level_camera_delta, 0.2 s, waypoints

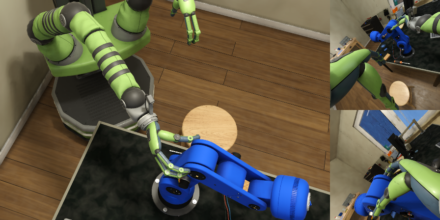R 112 995 417, 93 15 -32, -33 1 -94, 99, tips 15 -20 141, 23 94 144, 5 95 143. L 92 943 870, 0 100 0, -46 0 89, 118, tips 15 27 141, 23 -110 144, 6 -110 144. Camera 1389, 3 87 50, 100 -4 0

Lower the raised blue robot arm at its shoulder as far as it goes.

R532510485498501500481t499536507i499481498m501485499 L501500500
